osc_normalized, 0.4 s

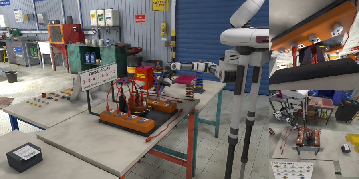R 651 225 130, 7 61 -79, -99 11 -1, 16. Base. Camera -292 1429 662, 67 -68 -31, -72 -69 -4

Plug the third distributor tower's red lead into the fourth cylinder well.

[0.003, -0.002, -0.069, 0.000, 0.000, 0.000, 1.00, 0.000, 0.000, 0.000]
